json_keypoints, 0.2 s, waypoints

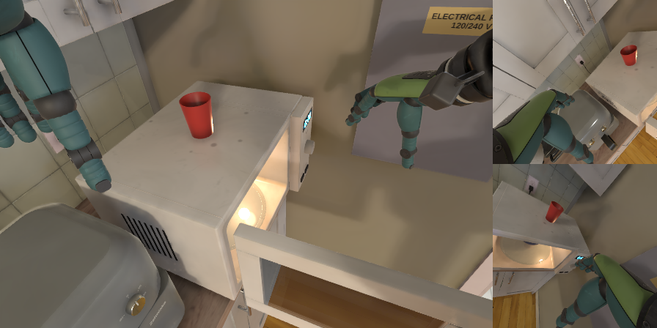R 468 92 338, 14 0 -99, 99 8 14, 96, tips 15 -12 123, 21 106 124, 4 106 125, -13 107 122, -28 104 102. L 433 493 502, 0 0 -100, -91 -42 0, 96, tips 15 12 123, 21 -106 124, 4 -106 125, -13 -107 122, -28 -104 102. Camera 200 422 630, 71 -26 -65, -41 -91 -8
{"right": {"points": [451.3, 92.1, 456.8, 410.8, 87.6, 330.0, 525.3, 97.1, 346.1], "thumb": [15.0, -12.0, 123.1], "index": [21.1, 105.7, 124.2], "middle": [3.9, 106.3, 125.3], "ring": [-12.6, 106.7, 121.6], "little": [-28.1, 104.4, 102.2]}, "left": {"points": [432.4, 493.0, 621.8, 379.9, 468.7, 501.8, 485.1, 517.6, 501.9], "thumb": [15.0, 11.9, 123.1], "index": [21.1, -105.6, 124.2], "middle": [4.0, -106.2, 125.3], "ring": [-12.6, -106.9, 121.5], "little": [-28.2, -104.4, 102.2]}}

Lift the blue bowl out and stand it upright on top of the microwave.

{"right": {"points": [459.4, 114.9, 410.8, 426.7, 113.4, 281.6, 540.2, 117.8, 304.8]}, "left": {"points": [432.6, 493.2, 621.8, 380.1, 468.8, 501.7, 485.3, 517.6, 501.8]}}
